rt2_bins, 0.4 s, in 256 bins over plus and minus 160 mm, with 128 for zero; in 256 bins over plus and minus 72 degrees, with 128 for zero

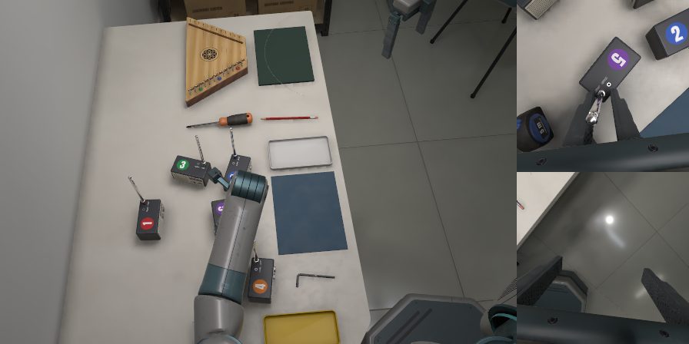R 721 -334 213, 0 0 -100, 0 -100 0, 128. L 651 334 69, 22 7 -97, 31 -95 0, 24. Camera 228 550 1126, 41 -30 -86, -64 -77 -4

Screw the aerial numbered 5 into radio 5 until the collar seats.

0 128 128 128 128 128 128 0 114 122 147 128 128 128 206
